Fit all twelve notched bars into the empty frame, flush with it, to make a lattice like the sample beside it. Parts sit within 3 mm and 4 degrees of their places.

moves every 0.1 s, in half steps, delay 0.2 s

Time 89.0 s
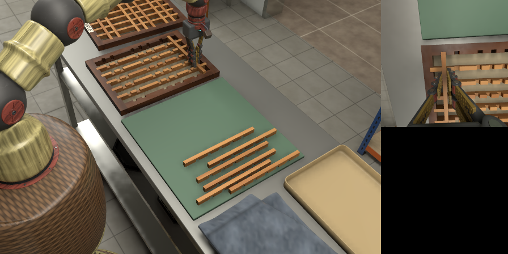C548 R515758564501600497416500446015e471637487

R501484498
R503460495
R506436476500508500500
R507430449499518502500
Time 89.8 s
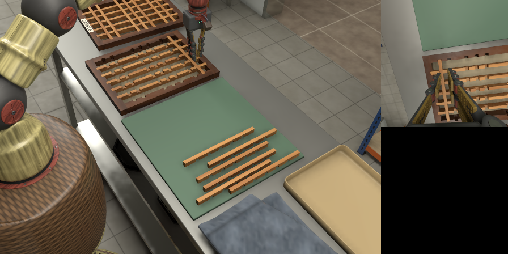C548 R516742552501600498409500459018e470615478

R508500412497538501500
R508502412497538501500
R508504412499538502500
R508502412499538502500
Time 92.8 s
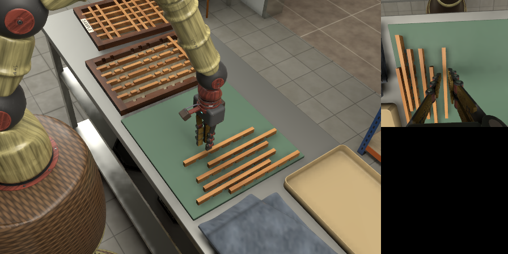C548 R522749452500600501445500583018e483590429

R489546492
R496534495
R501524498
R503520499
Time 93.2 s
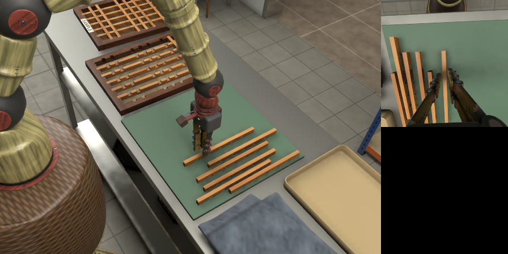C548 R520756450500600500445500583018e486594430

R503514499
hold
hold
R503504499498500499482
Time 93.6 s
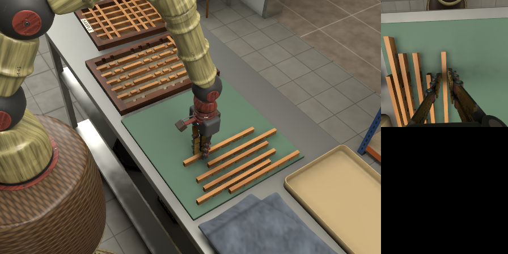C548 R519759450500600501445500583018e487596431

hold
hold
hold
hold
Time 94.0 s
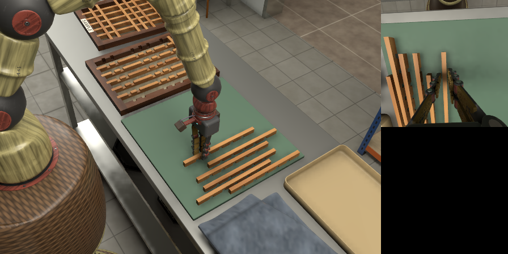C548 R519759450501600500445500583016e487596431

hold
hold
hold
hold
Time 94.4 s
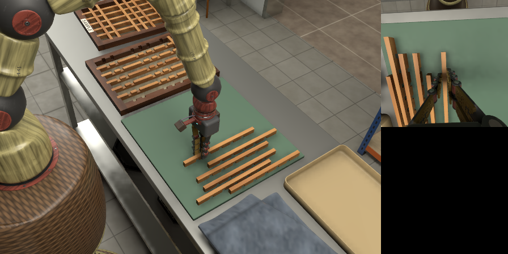C548 R519759450501600500445500583011e487596431

hold
R504480500
R504454505
R502432522499492502500
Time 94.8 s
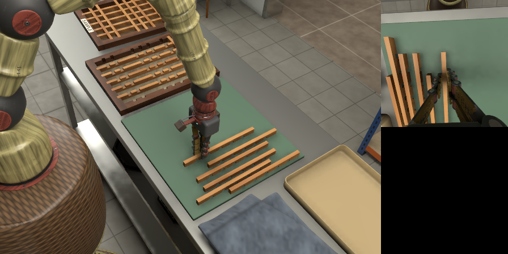C548 R519758450500600500445500583011e486595431

R499426545499482502500
R498440567499472502500
R497462582501466503500
R497482591502462501500
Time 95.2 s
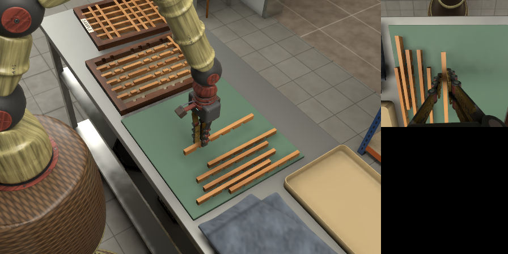C548 R518743456501600500437501578011e478585432

R495492590502462501500
R495496590500462500500
R494500592501462498500
R492504591499462497500
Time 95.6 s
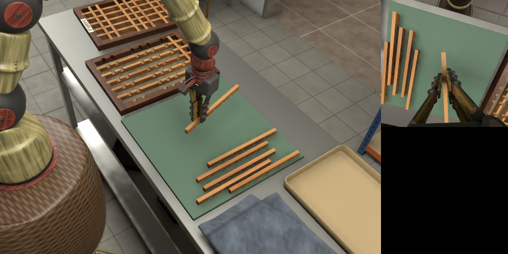C548 R517739476500600499418500558011e474586442

R492502591500462496500
R492502591501462494500
R493504589501462494500
R493504589501464494500
